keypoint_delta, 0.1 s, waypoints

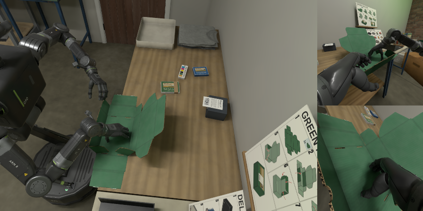R -184 1005 577, 1 100 0, 86 -1 51, 80, tips 14 -2 124, 21 94 126, 3 93 125, -13 95 122, -27 94 107. L -319 928 782, -8 67 -74, -83 37 43, 70, tips 15 -4 124, 21 -89 125, 4 -89 125, -12 -89 122, -27 -88 109. Base. Camera 1822, 3 78 62, 100 -4 0

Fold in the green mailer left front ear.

R500510499500498503493500498t501501500i500500500m500502501r500500500l500502500 L471538523510452446527483499t499499500i500500500m500500500r500500500l499497499 B500500500
